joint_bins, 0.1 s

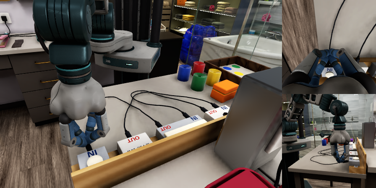R joints 6 -27 40 80 0 60 -67, 657 146 51, 0 0 -100, 4 100 0, 0, tips 0 -6 159, 10 0 160, 0 7 152, -10 0 154. Torso joints 576. Base. Camera 908 334 360, -83 -20 -53, -26 96 5

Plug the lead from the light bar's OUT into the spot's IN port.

128 128 128 128 128 128 128 0 128 115 136 143 128 143 128 140 138 115 128 140 128 128 128 128
